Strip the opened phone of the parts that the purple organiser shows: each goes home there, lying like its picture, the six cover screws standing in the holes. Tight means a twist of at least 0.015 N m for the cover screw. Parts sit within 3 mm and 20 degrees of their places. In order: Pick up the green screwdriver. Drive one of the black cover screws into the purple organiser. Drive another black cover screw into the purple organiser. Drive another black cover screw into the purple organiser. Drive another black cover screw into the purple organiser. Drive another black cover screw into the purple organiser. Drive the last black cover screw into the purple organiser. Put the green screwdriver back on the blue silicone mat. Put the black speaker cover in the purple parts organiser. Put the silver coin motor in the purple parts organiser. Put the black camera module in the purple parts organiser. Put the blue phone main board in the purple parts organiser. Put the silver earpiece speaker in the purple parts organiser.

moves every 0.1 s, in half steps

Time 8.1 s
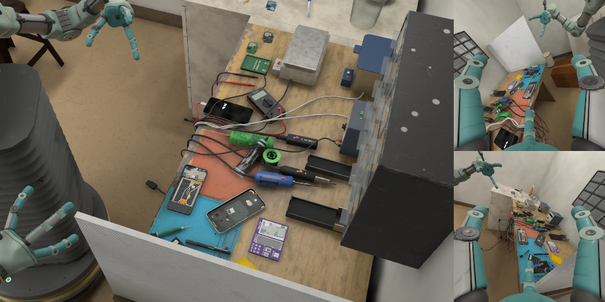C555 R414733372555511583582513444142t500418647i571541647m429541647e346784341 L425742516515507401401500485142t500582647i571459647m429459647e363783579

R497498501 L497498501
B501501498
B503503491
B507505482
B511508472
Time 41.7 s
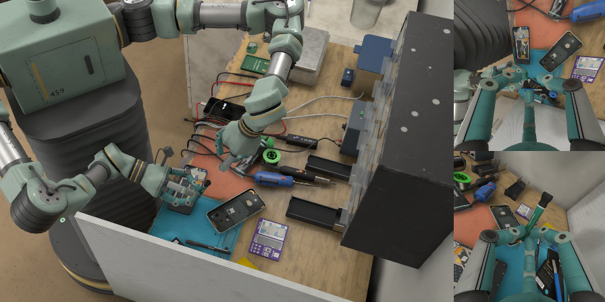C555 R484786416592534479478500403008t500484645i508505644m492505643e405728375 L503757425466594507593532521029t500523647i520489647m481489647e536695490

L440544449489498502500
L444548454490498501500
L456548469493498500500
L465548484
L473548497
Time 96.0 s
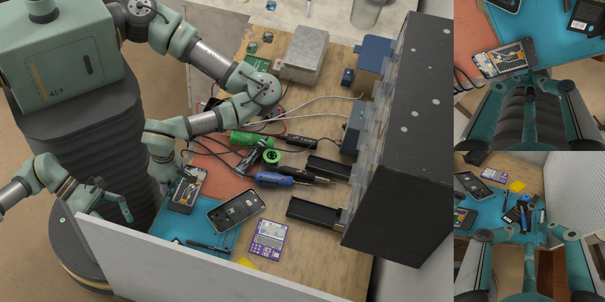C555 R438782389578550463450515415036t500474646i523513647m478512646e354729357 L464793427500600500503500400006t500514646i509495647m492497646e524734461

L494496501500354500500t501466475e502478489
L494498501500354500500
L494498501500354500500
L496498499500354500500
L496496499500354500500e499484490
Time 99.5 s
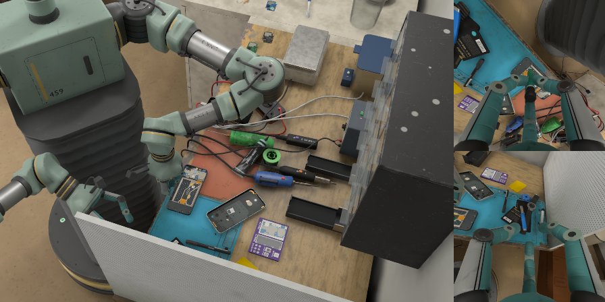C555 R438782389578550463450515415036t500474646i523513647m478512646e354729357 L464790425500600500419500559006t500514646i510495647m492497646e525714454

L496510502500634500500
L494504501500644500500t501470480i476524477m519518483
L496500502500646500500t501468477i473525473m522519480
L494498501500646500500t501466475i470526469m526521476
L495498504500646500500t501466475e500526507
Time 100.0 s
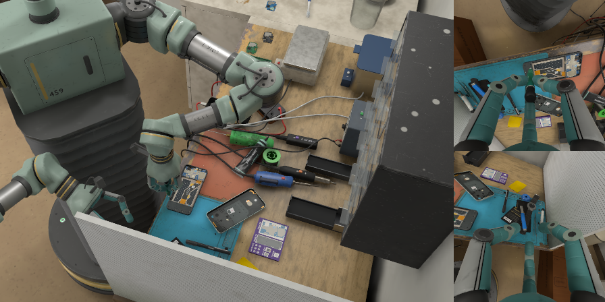C555 R438782389578550463450515415036t500474646i523513647m478512646e354729357 L463791425500600500510500600006t500514646i509495647m492497646e525719455

L495498504500646500500t501466475
L497496505500646500500t501466475
L497498505500646500500
L498498506500646500500e501526510
L499498504500646500500
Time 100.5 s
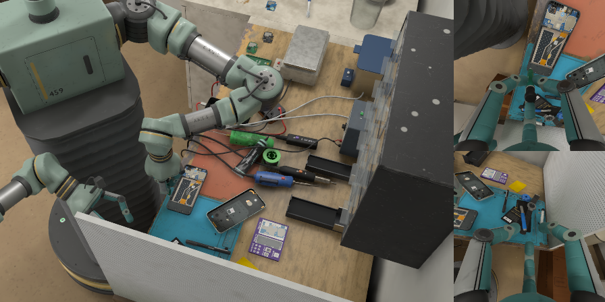C555 R438782389578550463450515415036t500474646i523513647m478512646e354729357 L463791426500600500592500539006t500514646i509495647m492497646e525723456

L499498504500644500500
L499496504500644500500
L499498504500646500500e498528511
L501498503500646500500
L502498504500646500500
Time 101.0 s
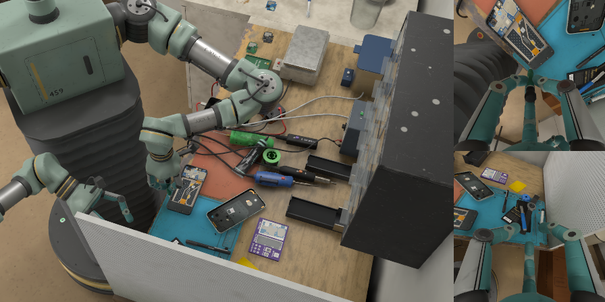C555 R438782389578550463450515415036t500474646i523513647m478512646e354729357 L463791426500600500585500447006t500514646i509495647m492497646e525729459

L503498502500646500500e498528513
L503498502500646500500
L502498501500646500500
L502498501500646500500e495530511
L500496500500646500500
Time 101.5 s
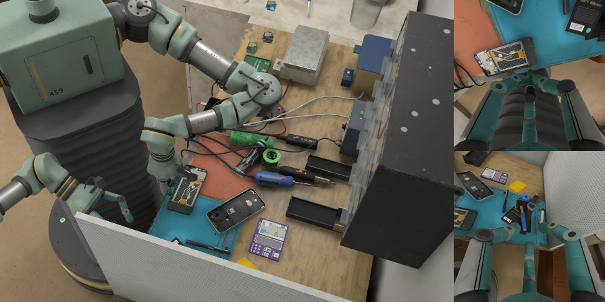C555 R438782389578550463450515415036t500474646i523513647m478512646e354729357 L464791426500600500484500401006t500514646i509495647m492497646e524734461

L500498500500646500500
L500498500500646500500e493534510
L501498498499646502500
L501498498500638500500
L498500499500598500500
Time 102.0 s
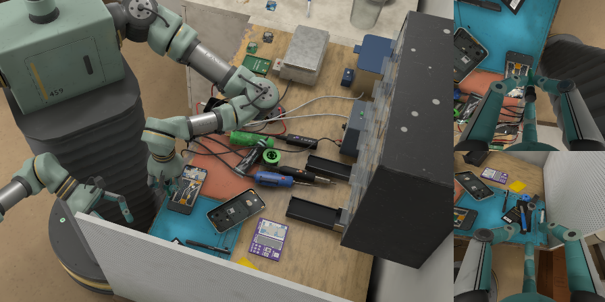C555 R438782389578550463450515415036t500474646i523513647m478512646e354729357 L464791426500600500407500464006t500514646i509495647m492497646e523741463

L497502501498552499500
hold
Lt501470481i477525477m519517484
L499498502500500500500t501473483i480522481m515516487
Lt501473483
Lt501473483
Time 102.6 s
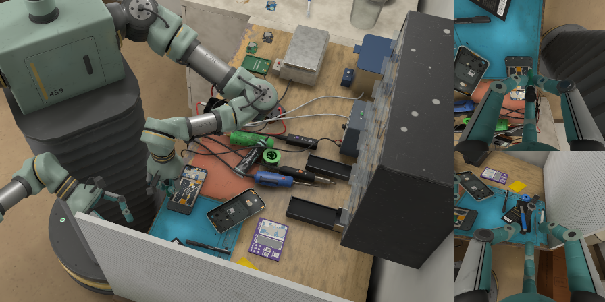C555 R438782389578550463450515415036t500474646i523513647m478512646e354729357 L464792426500600500403500477006t500514646i510495647m492497646e522742463

hold
Lt501472482
hold
L501498503
L501500503
L501504503
L499506502500492500500
L499506502500454500500
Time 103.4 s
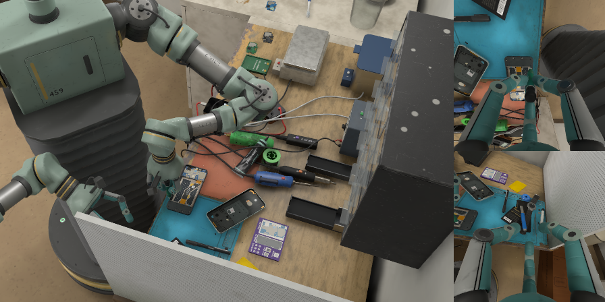C555 R438782389578550463450515415036t500474646i523513647m478512646e354729357 L464793426500600500403500475006t500514646i510495647m492497646e522743464

L499502504500408500500e504490501
L499498504500372500500
L497496505500358500500t501471481i478523479m517517485
L497498505500354500500t501469478i475524475m521518481e509474494
L495498504500354500500t501467476i472526471m524520477
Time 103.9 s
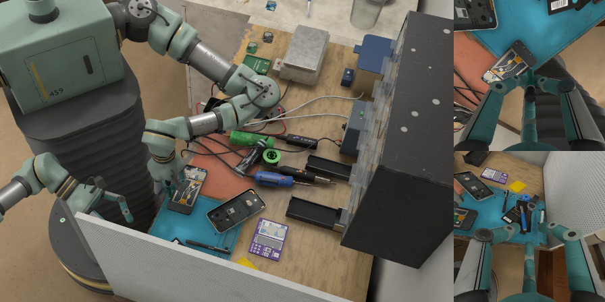C555 R438782389578550463450515415036t500474646i523513647m478512646e354729357 L464793427500600500462500408006t500514646i509495647m492497646e523739463

L496498502500354500500t501466476i470526469m526521476
L496496502500354500500t501466475e505476492
L496496502500354500500t501466475
L496498502500354500500
L496498499500354500500e500480488
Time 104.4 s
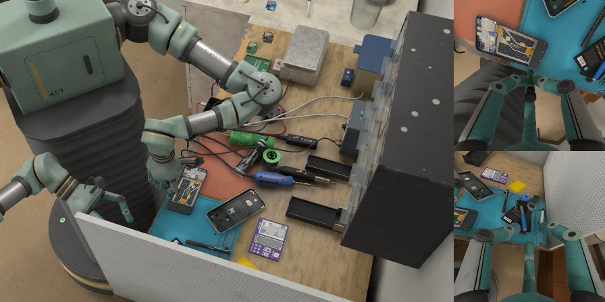C555 R438782389578550463450515415036t500474646i523513647m478512646e354729357 L463793427500600500562500422006t500514646i509495647m492497646e524733461

L496498499500354500500
L496498499500354500500
L497496498500354500500
L496496499500354500500e500478488
L498496499500354500500
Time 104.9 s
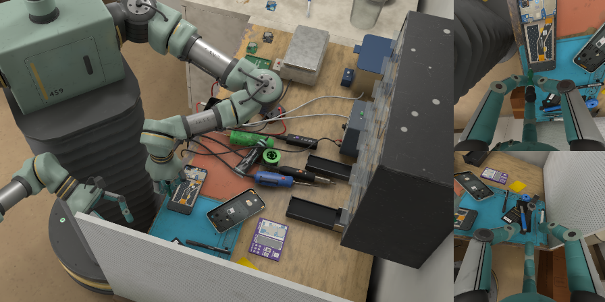C555 R438782389578550463450515415036t500474646i523513647m478512646e354729357 L463793426500600500599500517006t500514646i509495647m492497646e525728458

L498498499500354500500
L501498498500354500500e500482493
L499498497500354500500
L501498498500354500500
L500498500500354500500e502486497
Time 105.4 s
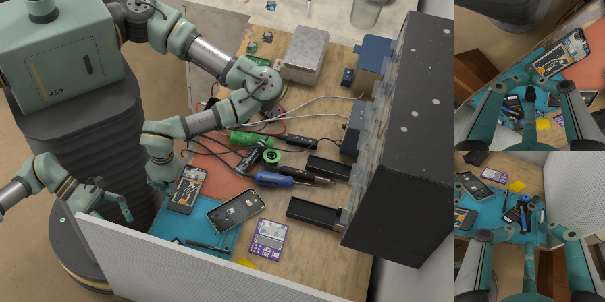C555 R438782389578550463450515415036t500474646i523513647m478512646e354729357 L463793425500600500533500594006t500514646i509495647m492497646e525724456

L502496501500354500500
L502496501500354500500
L503496502500354500500
L503498502500354500500
L503496502500362500500e503490502
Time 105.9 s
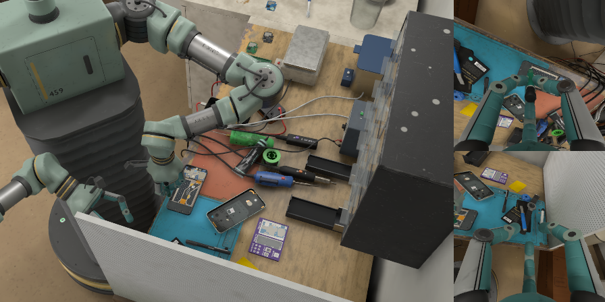C555 R438782389578550463450515415036t500474646i523513647m478512646e354729357 L464793425500600500433500574006t500514646i509495647m492497646e525720455

L501492503500402500500
L499486502500446500500
L499482502
L499482502t501470481i477525477m519517484
L499484502t501473483i480522481m515516487
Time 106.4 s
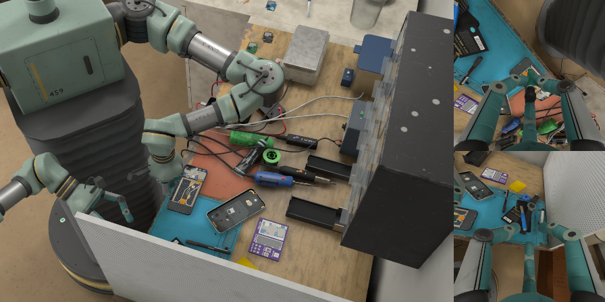C555 R438782389578550463450515415036t500474646i523513647m478512646e354729357 L464791425500600500412500548006t500514646i510495647m492497646e525717455

L499486502t501473483
L499488502t501473483
hold
Lt501472482
hold
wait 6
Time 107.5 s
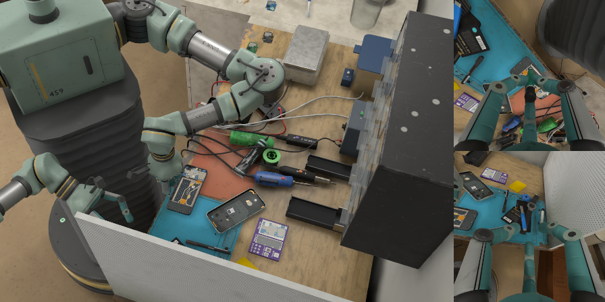C555 R438782389578550463450515415036t500474646i523513647m478512646e354729357 L464789425500600500412500548006t500514646i510495647m492497646e525716455

L496504502498548499500
L496510502500596500500
L494510501500634500500
L497504501500644500500t501471481i478523479m517517485
L494500501500646500500t501469479i475524475m521518481e501524506
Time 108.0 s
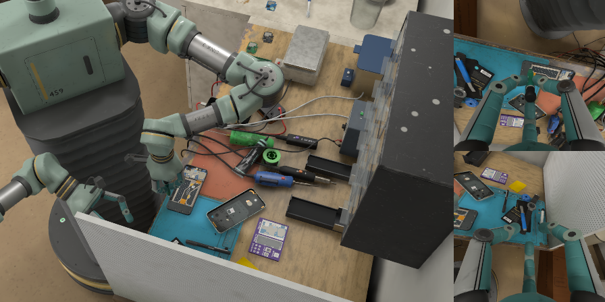C555 R438782389578550463450515415036t500474646i523513647m478512646e354729357 L464791425500600500458500591006t500514646i510495647m492497646e525719455

L495498504500646500500t501467477i471526471m524520478
L495498504500646500500t501466476i470526469m526521476
L497498505500646500500t501466476e499528509
L497498505500646500500t501466475
L497498505500646500500
